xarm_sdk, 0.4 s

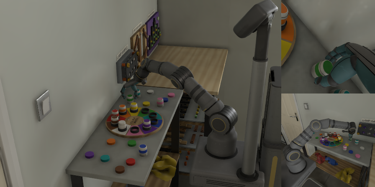R 581 -286 36, 0 -1 -100, 100 8 0, 48, tips 13 9 105, 17 69 106, 3 70 106. Base. Camera -4 1459 952, 26 -86 -44, -96 -27 -4
arm.set_servo_cartesian([581.0, -286.3, 35.9, -180.0, 0.3, 94.6])
arm.set_gripper_position(508)
arm.move_thumb(12.5, 8.8, 104.7)
arm.move_index(17.3, 69.4, 105.5)
arm.move_middle(3.0, 69.7, 105.7)
base.move(0.0, 0.0, 0.0)

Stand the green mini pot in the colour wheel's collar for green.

arm.set_servo_cartesian([580.7, -286.4, 31.9, -180.0, 0.3, 94.5])
arm.set_gripper_position(173)
arm.move_thumb(12.6, 19.5, 104.8)
arm.move_index(17.3, 57.5, 105.5)
arm.move_middle(3.0, 57.8, 105.8)
base.move(0.1, -0.1, 0.0)
